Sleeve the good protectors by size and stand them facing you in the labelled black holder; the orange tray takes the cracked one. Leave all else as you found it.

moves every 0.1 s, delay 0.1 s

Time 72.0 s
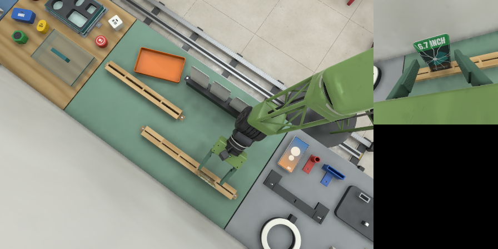C583 R522699228450551430419500559083e591558282

R497520495500500501500
R497526495
R496526495
R497522496
R498515497499500500500
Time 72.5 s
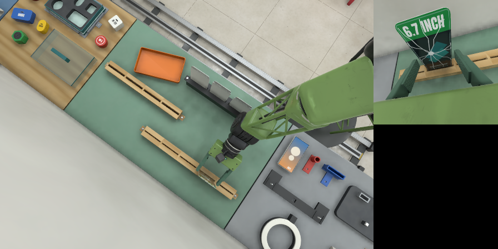C583 R520711226449550430419500558083e584568279

R499510498
R499504499
hold
R500500500500500500483
hold
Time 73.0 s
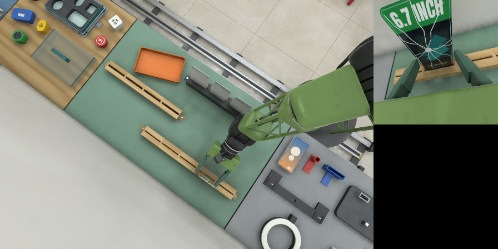C583 R520715225449550429419500558083e582572278

hold
hold
hold
hold
R500491500
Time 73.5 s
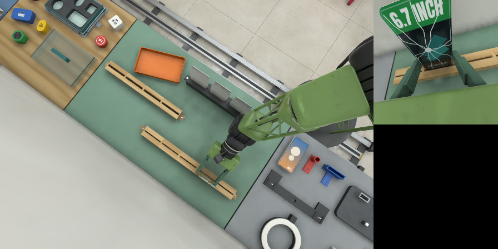C583 R520715225449549429419500558073e582572278

R499481500501499500500
R497471503502498501500
R493468509504495501500
R487477526510489503500
R482488542516484506500
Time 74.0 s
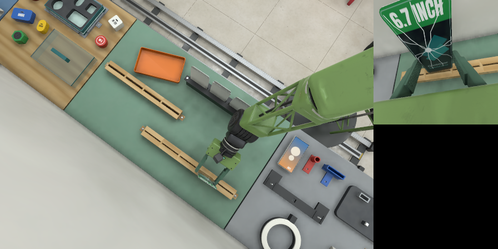C583 R518702228453552429415496553073e587563282

R479498550517481506500
R480502550518481506500
R479505550518482506500
R480504549518482506500
R480504550518482506500
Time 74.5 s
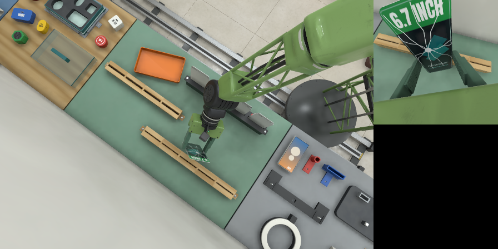C583 R506702255469570436405473516073e586559301

R479505551517482506500
R479505551517481506500
R478504552518481507500
R477503554519481507500
R476503557520480507500
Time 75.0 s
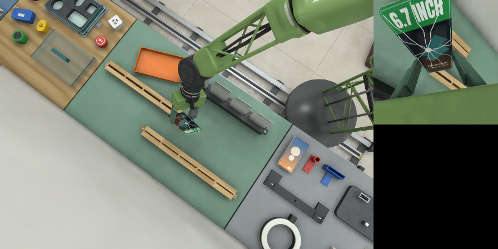C583 R495704283480586453412463471073e583562314

R475504560521478507500
R474504562521478508500
R472503562521478508500
R472503561522478508500
R472504561522478508500
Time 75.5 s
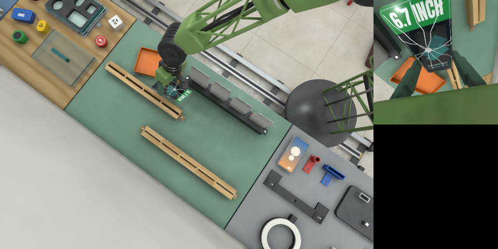C583 R480706318481596481439473426073e579568325

R472507559521479508500
R473510556519481507500
R479515544516484506500
R486521530511489504500
R492521516506494503500
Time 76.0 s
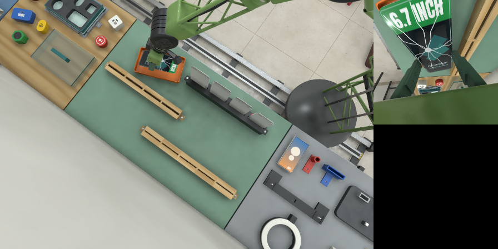C583 R466712346471596505471497404073e574577333

R497518505
R500510500501499500500
hold
R501501499500500500500
hold
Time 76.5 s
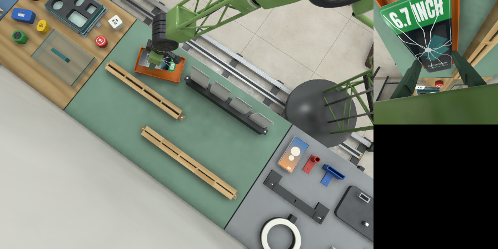C583 R465718349469595508475500403073e571582335

hold
hold
R500506500
R500512501
R500517501
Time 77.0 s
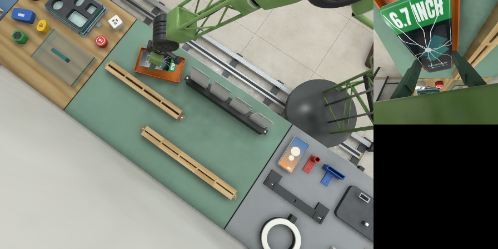C583 R465720349469595508475500403073e571583335

R500517501
R499515501
R500513500
R501510500
R500507500
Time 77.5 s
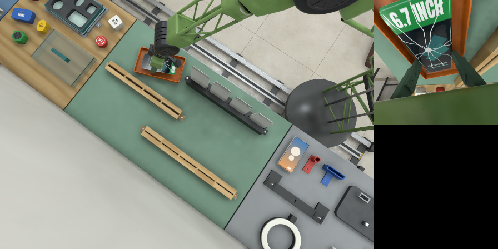C583 R465728349469595508475500403073e568588335

R500504500
R500501500500500500510
R500500500500500500505
hold
hold
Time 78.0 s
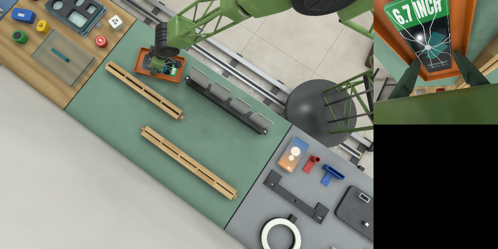C583 R465729350469595508475500403078e568589335

hold
hold
R500493500
R500484500
R500470500
R500461500
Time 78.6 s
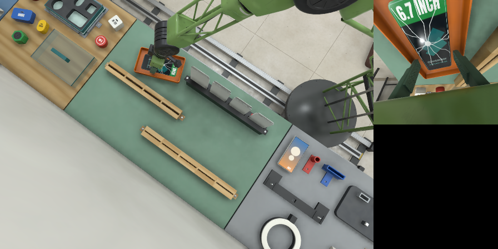C583 R465726350469595508475500403078e569587335

R501455500
R501454500500500500526
R501455499
R502457499
R502464500
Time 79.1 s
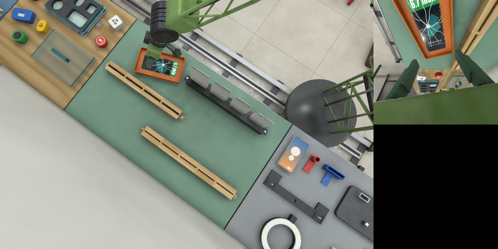C583 R466702349469595508475500403093e577572334

R502472500
R501483500
R500489499
R500495500
R501499500
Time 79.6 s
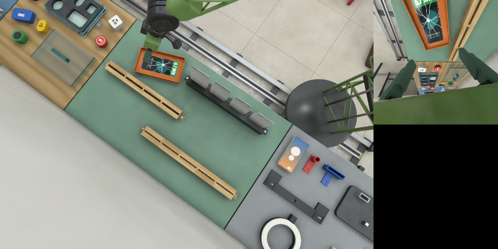C583 R466689349469595508475500403104e582565334

hold
hold
hold
hold
hold
